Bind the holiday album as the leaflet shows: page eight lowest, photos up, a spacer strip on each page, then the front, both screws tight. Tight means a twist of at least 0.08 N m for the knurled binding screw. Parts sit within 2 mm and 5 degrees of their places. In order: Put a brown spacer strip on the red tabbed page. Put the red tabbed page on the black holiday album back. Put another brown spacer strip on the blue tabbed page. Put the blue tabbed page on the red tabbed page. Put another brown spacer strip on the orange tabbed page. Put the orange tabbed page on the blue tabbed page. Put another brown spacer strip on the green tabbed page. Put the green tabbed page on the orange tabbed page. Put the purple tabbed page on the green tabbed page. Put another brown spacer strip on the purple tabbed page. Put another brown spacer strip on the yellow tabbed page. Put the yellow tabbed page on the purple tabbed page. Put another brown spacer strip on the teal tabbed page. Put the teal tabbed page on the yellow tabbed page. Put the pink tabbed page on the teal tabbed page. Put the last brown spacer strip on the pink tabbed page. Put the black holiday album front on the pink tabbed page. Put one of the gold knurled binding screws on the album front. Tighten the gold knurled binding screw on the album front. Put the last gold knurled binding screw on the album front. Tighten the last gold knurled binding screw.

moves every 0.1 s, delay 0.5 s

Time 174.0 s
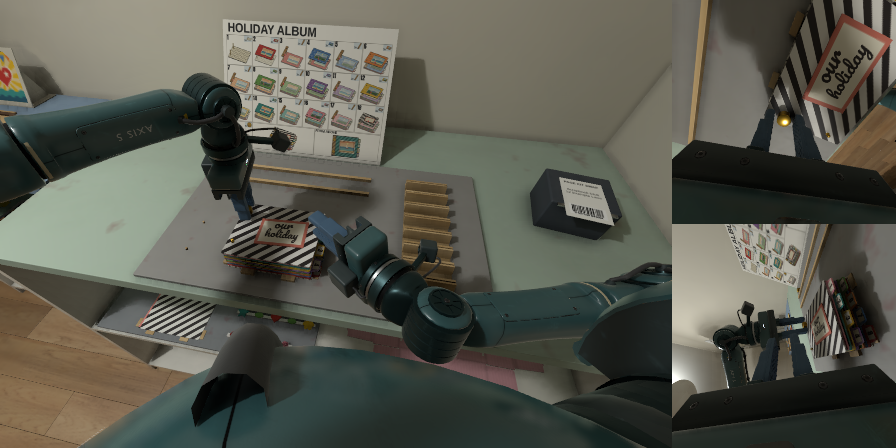C549 R497587326438514578517598496018e605588292 L462606351500600501511501401027e414545293 E486549

L500500500500448500500
L500500500500448500500
L500500500500448500500
L500500500500448500500
L500500500500448500500
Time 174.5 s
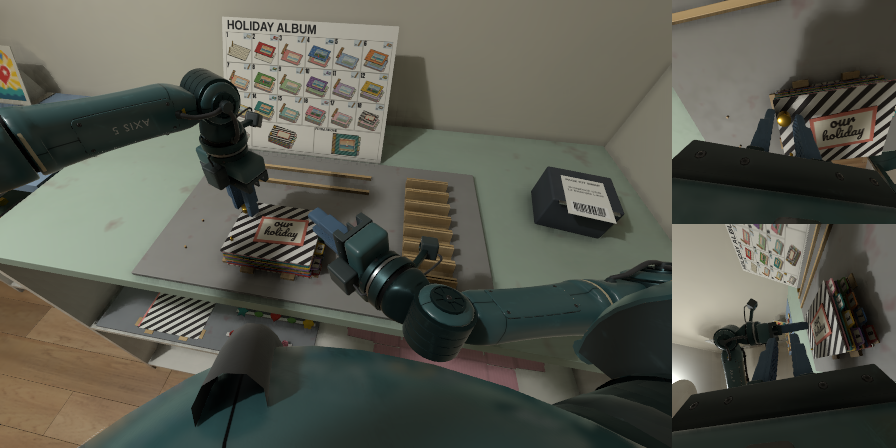C549 R497586326439514578517598496018e605588292 L462605351500600501589500454027e414542293 E486549

L500500500500448500500
L500500500500448500500
L500500500500448500500
L500500500500448500500
L500500500500448500500
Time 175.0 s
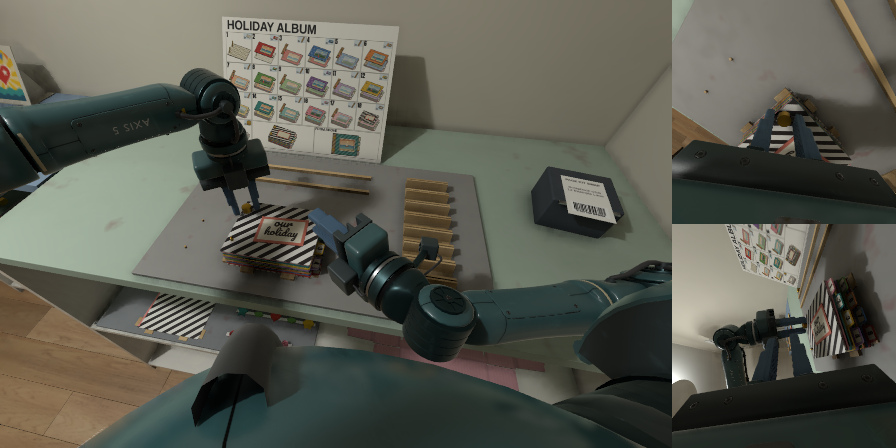C549 R497586326438514578517598496018e605588292 L462605351500600501588500547027e414542293 E486549

L500500500500450500500
L500500500500463500500
L500500500500478500473
hold
L500500500500501500500
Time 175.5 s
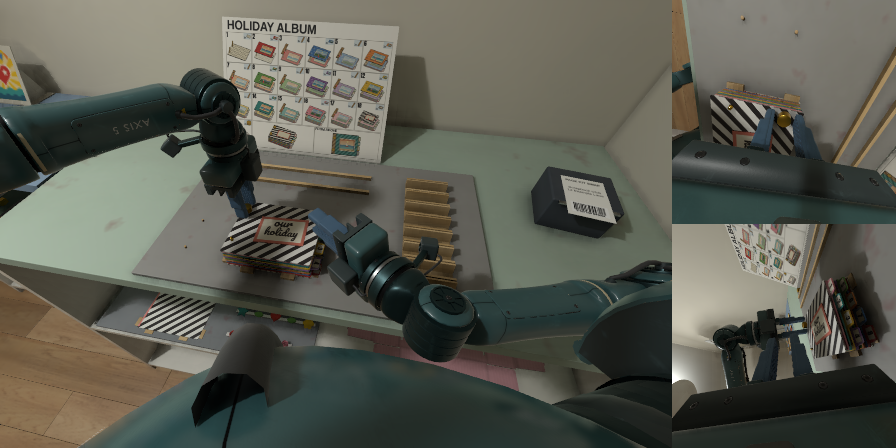C549 R497586326438514578517598496018e605588292 L462605351500600501510499599027e414542293 E486549

L500501500500510500500
L500502500500518500500
L500502500500533500500
L500501500500547500500
L500500500500554500500
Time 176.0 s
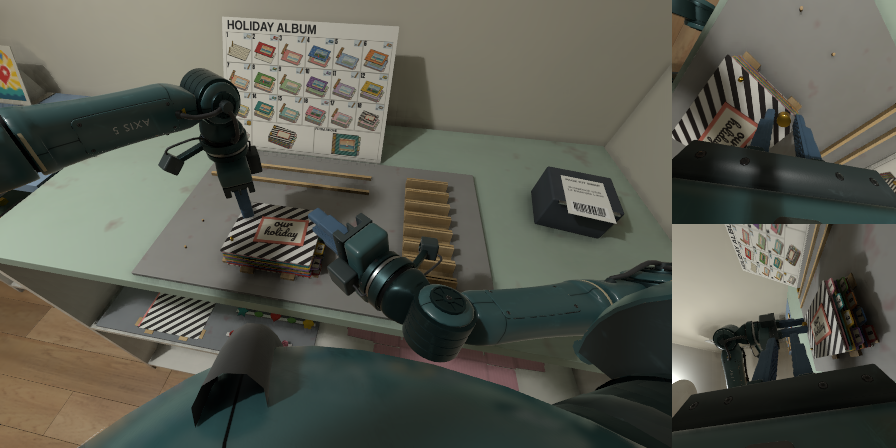C549 R497586326438514578517598496018e605588292 L462605351500600501463499593027e414542293 E486549

L500500500500555500500
L500500500500555500500
L500500500500555500500
L500500500500555500500
L500500499500554500500
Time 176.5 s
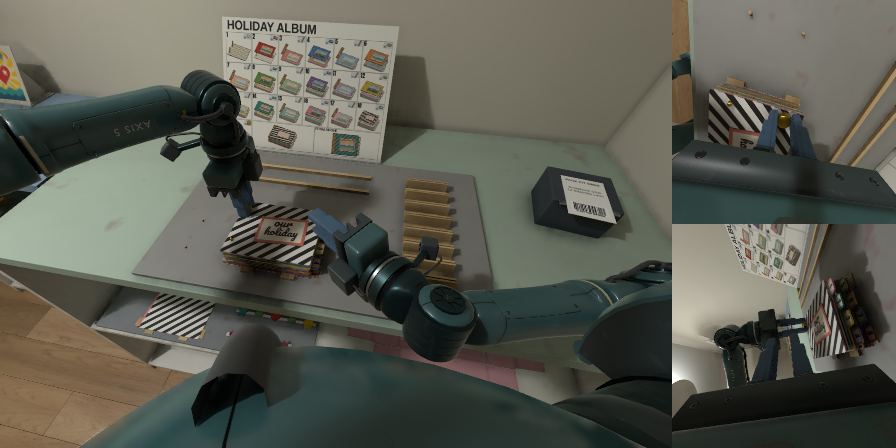C549 R497586326438514578517598496018e605588292 L462605351500600501521499598018e414543293 E486549

L500500499500554500500
L500500500500554500500
L500500500500555500500
L500500500500555500500e500495500
L500500500500555500500
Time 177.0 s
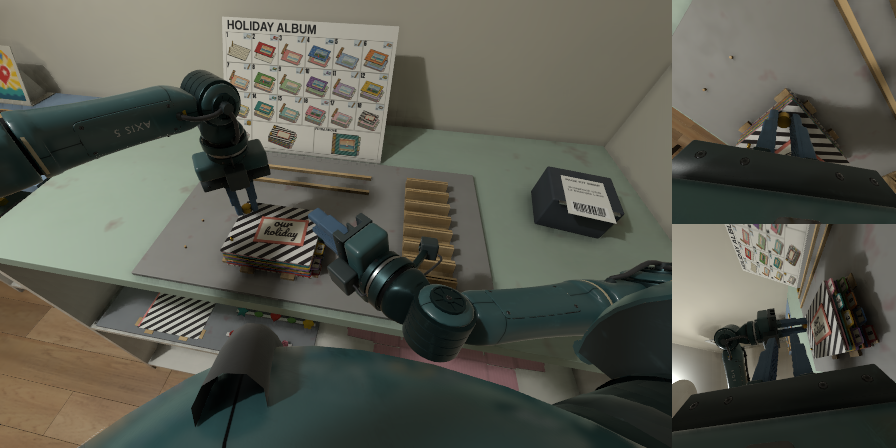C549 R497586326438514578517598496018e605588292 L462605351500600501595500533018e414543293 E486549

L500500500500554501500
L500500500500555500500
L500500500500555500500
L499500500500555500500
L499500500500555500500
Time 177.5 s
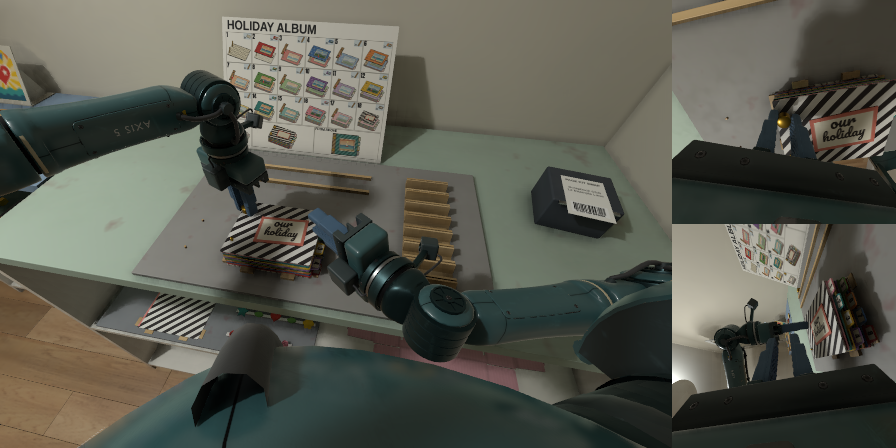C549 R497586326438514578517598496018e605588292 L462605351500600501577500436018e414543293 E486549

L499500500500555500500
L500500500500554500500
L500500501500554500500
L500499501500555500500
L500499501501555500500
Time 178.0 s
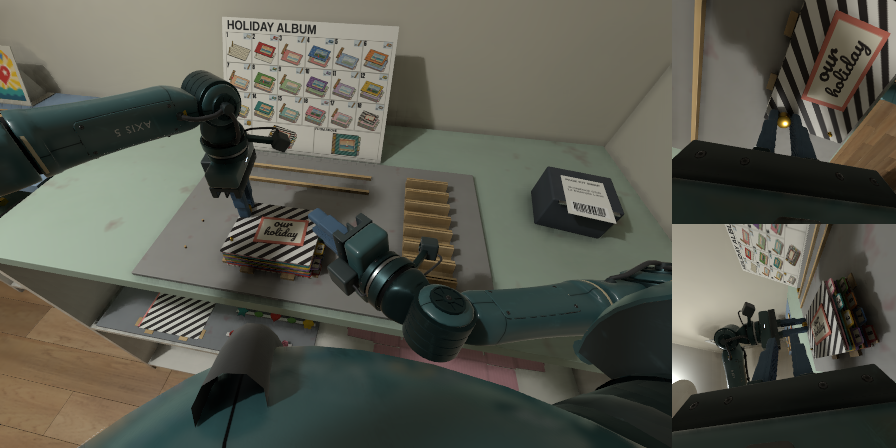C549 R497586326438514578517598496018e605588292 L462605351500600500486500401018e414543293 E486549

L500499500500554500500
L500499500500555500500
L500499500500552500500
L500499500500538500500
L500499500500523500500
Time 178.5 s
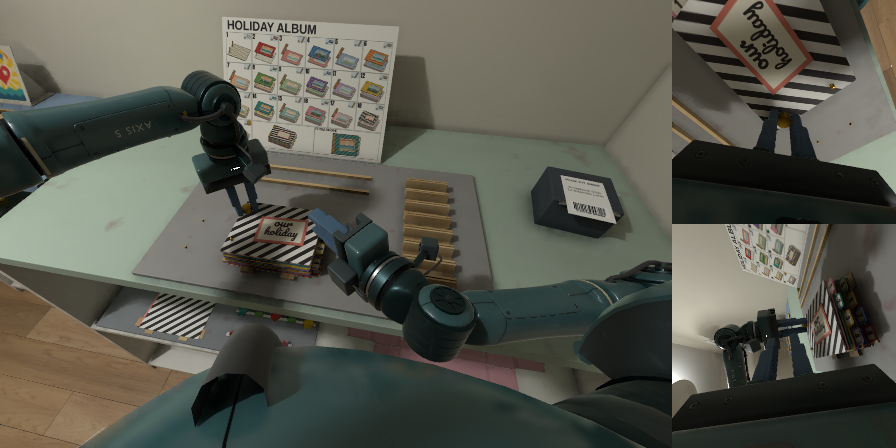C549 R497586326438514578517598496018e605588292 L462605351500600500408500461018e414543293 E486549

L500499500500511500500
hold
hold
hold
hold
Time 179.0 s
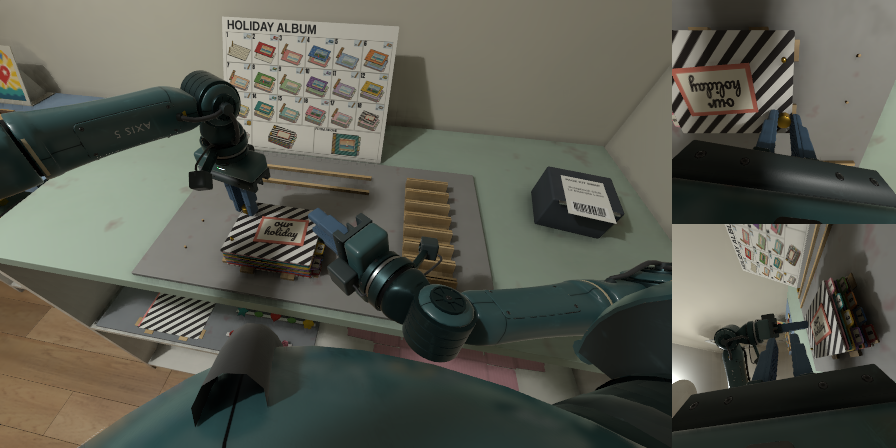C549 R497586326438514578517598496018e605588292 L462605351500600501410500544018e414544293 E486549

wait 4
L500497500500498500510
L500497500500493500509
L500498500500476500500
L500500500500458500500
L500500500500450500500e500495500
L500500499500448500500
L500500500500448500500
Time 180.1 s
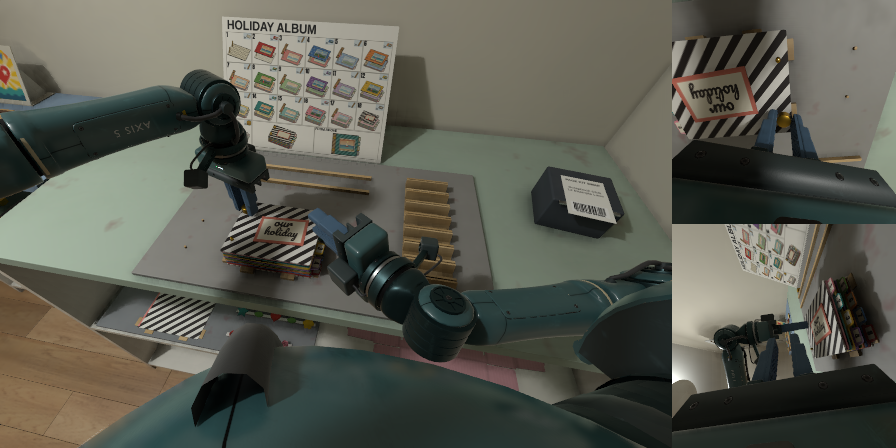C549 R497586326438514578517598496018e605588292 L462605351500600501412500547025e414544293 E486549

L500500500500448500500
L500500500500448500500
L500500500500448500500
L500500500501448500500
L501500500501448500500
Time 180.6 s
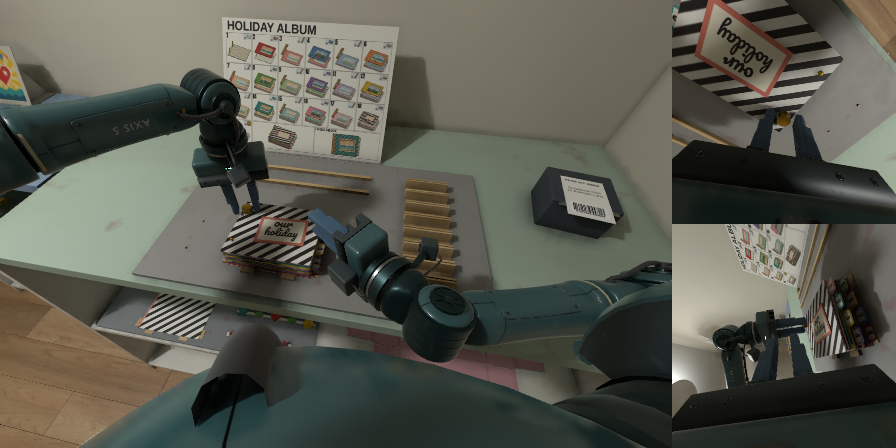C549 R497586326438514578517598496018e605588292 L462605351500600501405500468027e414542293 E486549

L500500500500448499500
L500500500500448499500
L500500500500448500500
L500500500500448500500
L500500500500448500500
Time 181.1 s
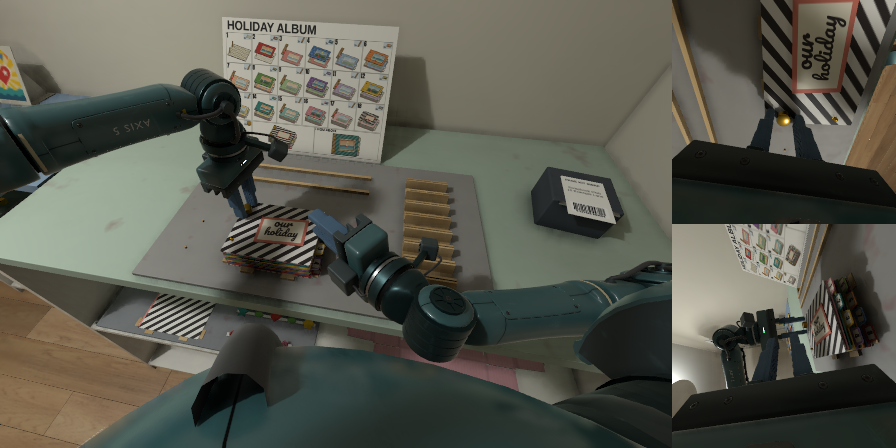C549 R497586326438514578517598496018e605588292 L462605351500600501473501404027e414542293 E486549

L500500500500448500500
L500500500500448500500
L500500500500448500500
L500500500500448500500
L500500500500448500500
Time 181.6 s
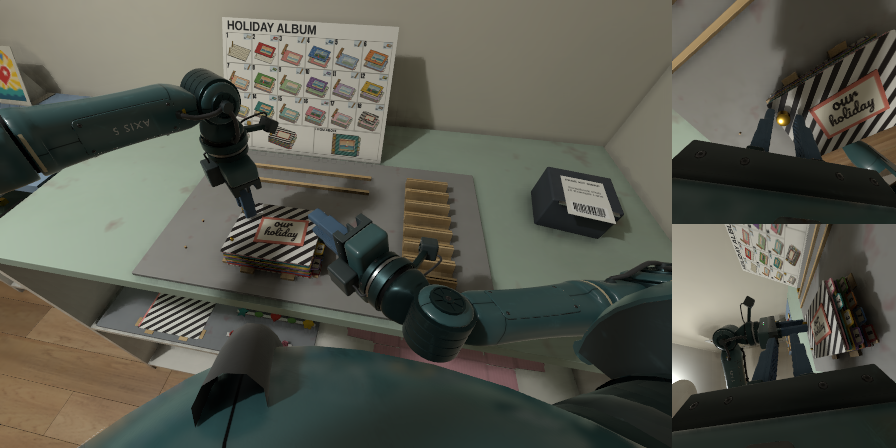C549 R497586326438514578517598496018e605588292 L462605351500600501564500424027e414542293 E486549

L500500500500448500500
L500500500500448500500
L500500500500448500500
L500500500500448500500
L500500500500448500500
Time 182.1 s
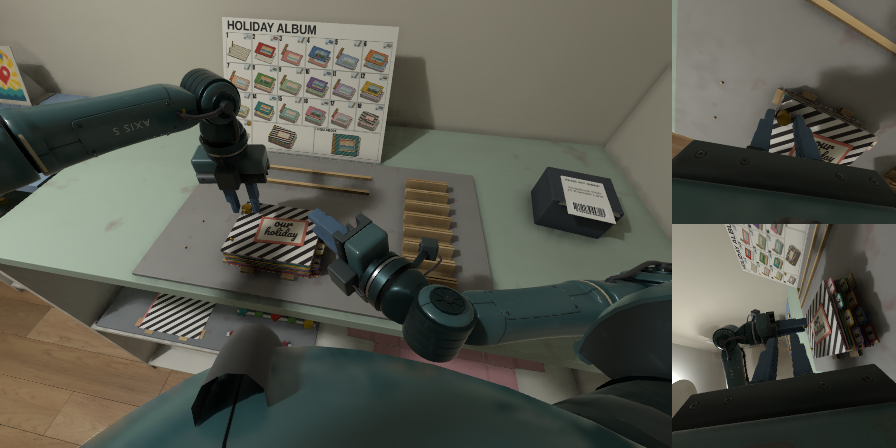C549 R497586326438514578517598496018e605588292 L462605351500600501599500511027e414543293 E486549

L500500500500448500500
L500500500500449500500
L500500500500451500500
L500500500500463500500
L500500500500477500473
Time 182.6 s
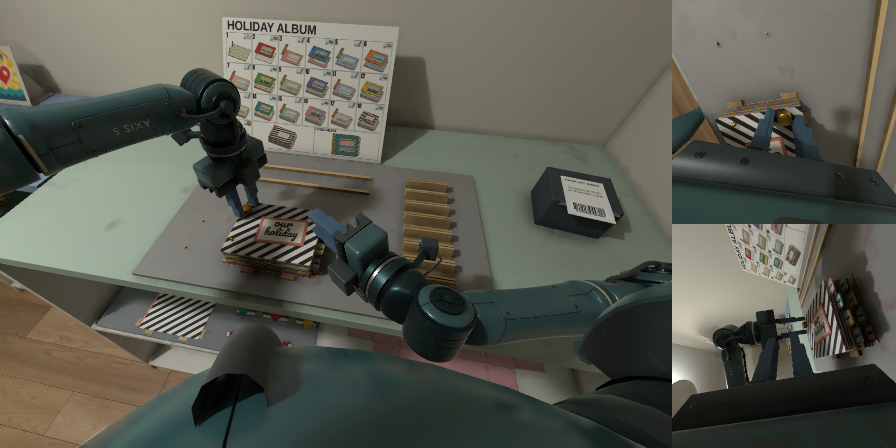C549 R497586326438514578517598496018e605588292 L462605351500600501546499589027e414543293 E486549

hold
L500500500500501500500
L500501500500510500500
L500502500500519500500
L500502500500533500500
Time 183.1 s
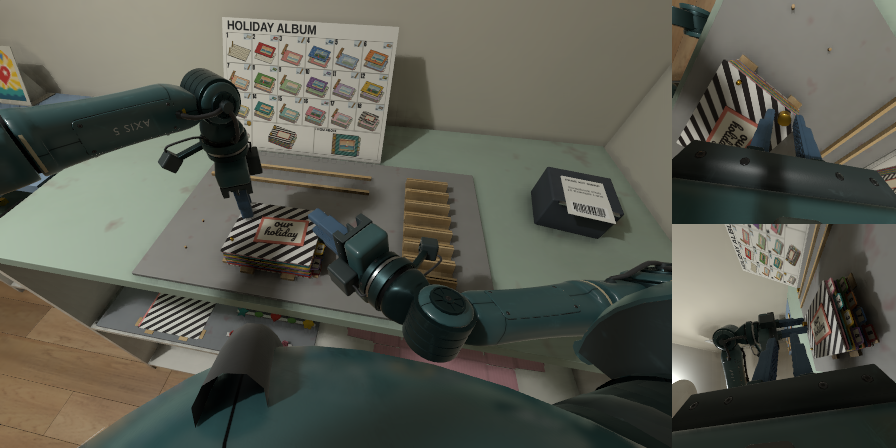C549 R497586326438514578517598496018e605588292 L462605351500600501467499594027e414543293 E486549

L500502500500546500500e500498500
L500502500500552500500
L500502500500553500500
L500502500500554500500
L500502500500554500500
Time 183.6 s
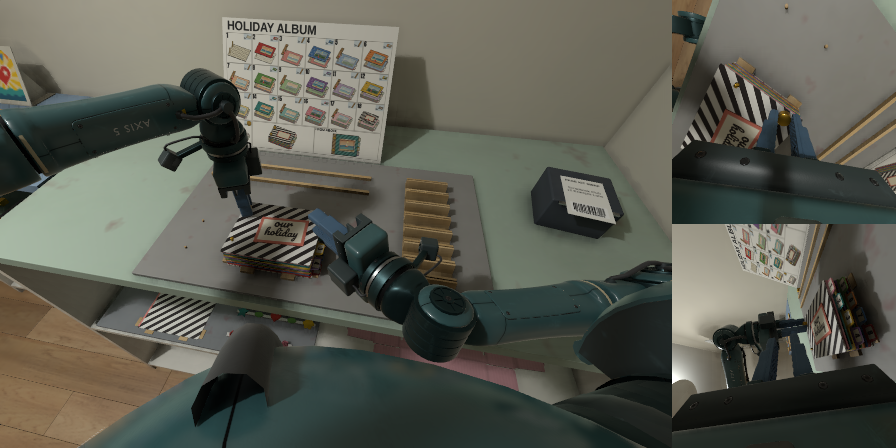C549 R497586326438514578517598496018e605588292 L462605351500600501483499598018e414543293 E486549

L500502500500554500500
L500502500500553500500
L500502500500554500500
L500502500500554500500
L500502500500554500500
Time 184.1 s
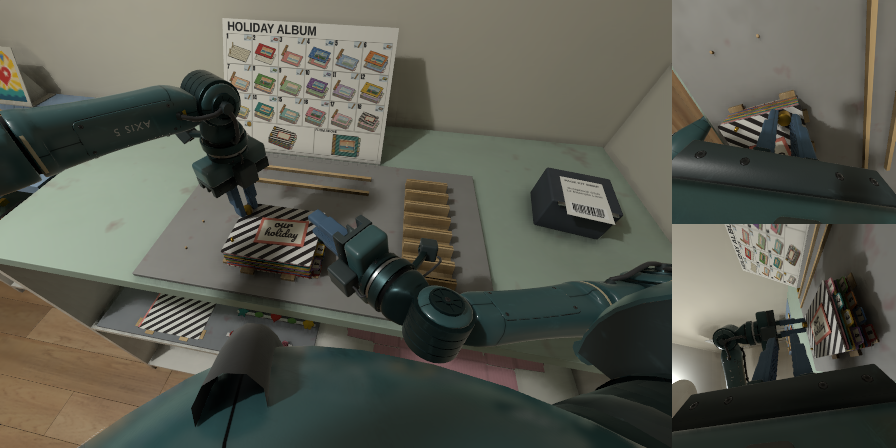C549 R497587326438514578517598496018e605588292 L462605351500600501571499570018e414543293 E486549

L500502500500553500500
L500502500500553500500
L500502500500554500500
L500502500500554500500
L500502500500554500500
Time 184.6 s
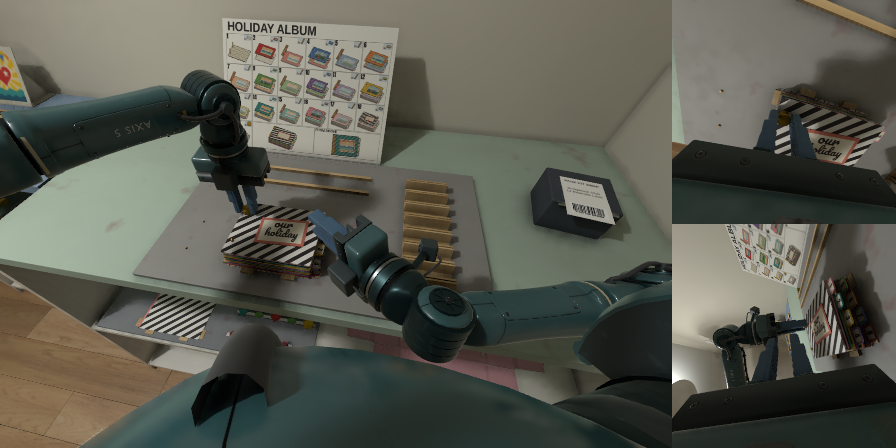C549 R497586326438514578517598496018e605588292 L462605351500600500598500478018e414543293 E486549

L500502500500553500500
L500502500500553500500
L500502500500554500500
L500502500500553500500
L500502500500545500500
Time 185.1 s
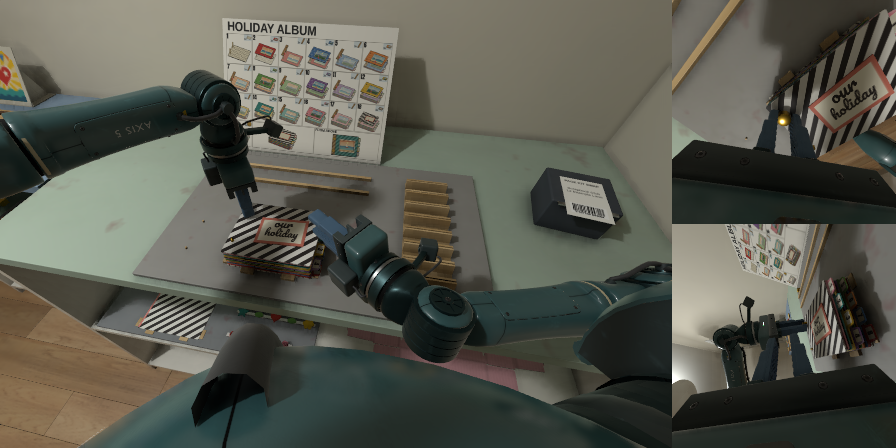C549 R497586326438514578517598496018e605588292 L462605351500600500535500406018e414544293 E486549

L500502500500537500500e500497500
L500502500500534500500
L500502500500533500500
L500502500500534500500
L500502500500531500500
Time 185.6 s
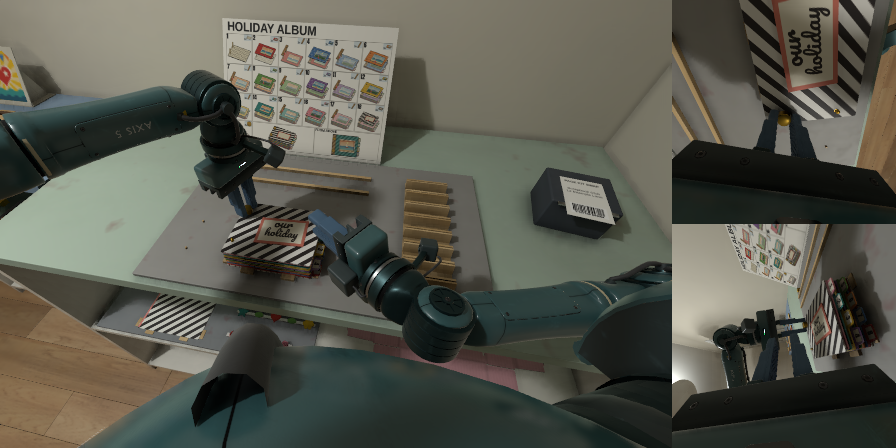C549 R497586326438514578517598496018e605588292 L462605351500600500442500418018e414544293 E486549

L500502500500520500500
hold
hold
hold
L500501499500501500516
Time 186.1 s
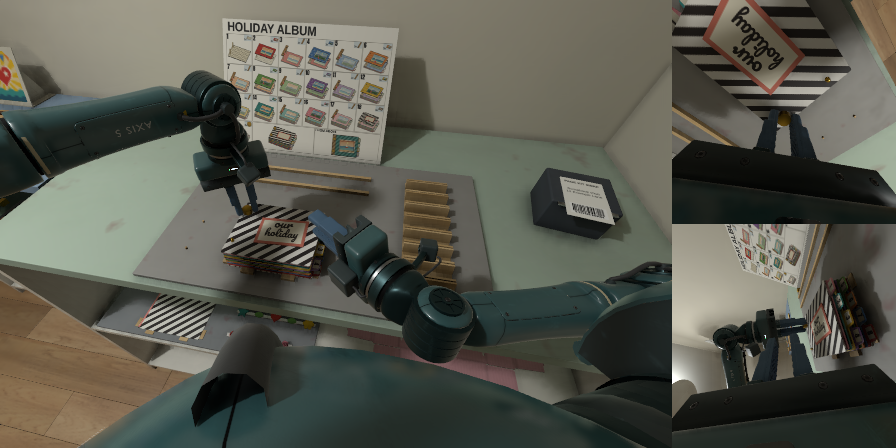C549 R497587326438514578517598496018e605588292 L462605351500600501405500468018e414543293 E486549

hold
hold
hold
L500497500
L500492500
L500486501
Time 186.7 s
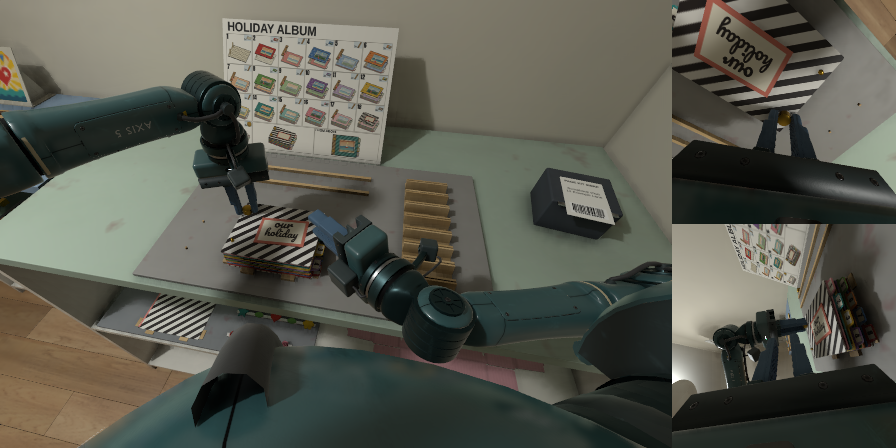C549 R497587326438514578517598496018e605588292 L462605351500600501402500479020e414543293 E486549

L500481501
L494481501
L483484503
L470488506
L462491508
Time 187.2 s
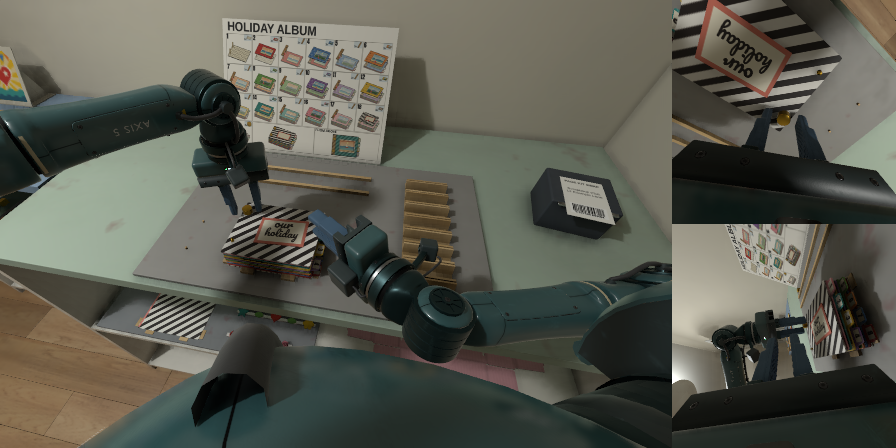C549 R497587326438514578517598496018e605588292 L462604351500600501402500480034e414543293 E486549

L455493508
L451495509
L448496510
L448497510
L450499509
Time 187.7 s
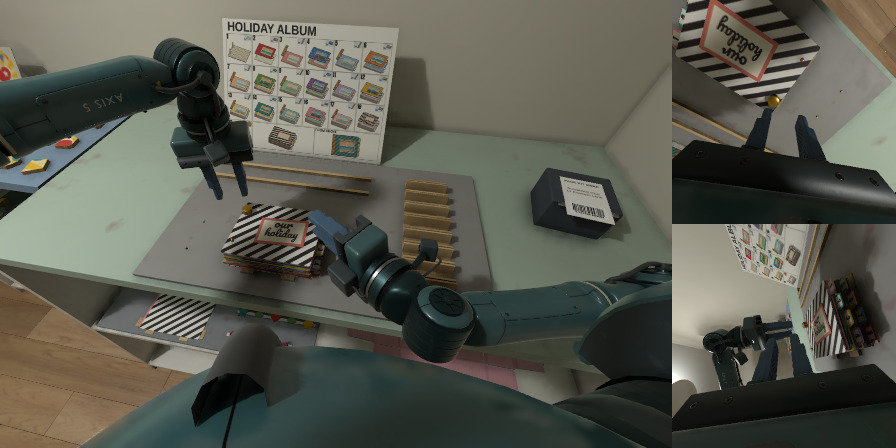C549 R497587326438514578517598496018e605588292 L455595352500600501402500480034e411539291 E486549

L452500509
L459500508
L467500506
L478500504
L490500502
